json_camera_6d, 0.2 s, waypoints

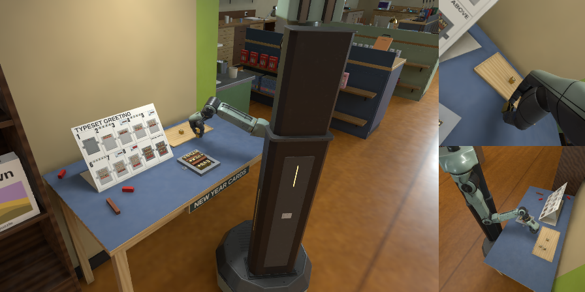R -122 -74 1602, 6 74 67, -73 -42 54, 10, tips 19 34 149, 21 73 150, 9 54 76, -14 51 68. Base. Camera 835, 4 -86 -51
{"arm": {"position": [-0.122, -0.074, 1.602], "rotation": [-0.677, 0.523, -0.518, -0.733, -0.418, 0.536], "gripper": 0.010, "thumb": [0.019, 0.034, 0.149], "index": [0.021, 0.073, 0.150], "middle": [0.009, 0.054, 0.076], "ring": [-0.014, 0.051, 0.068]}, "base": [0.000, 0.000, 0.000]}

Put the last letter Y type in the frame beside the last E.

{"arm": {"position": [-0.082, -0.016, 1.508], "rotation": [-0.663, 0.529, -0.530, -0.745, -0.398, 0.535], "gripper": 0.000, "thumb": [0.021, 0.047, 0.145], "index": [0.023, 0.060, 0.146], "middle": [0.008, 0.053, 0.077], "ring": [-0.014, 0.051, 0.068]}, "base": [0.000, 0.000, 0.000]}
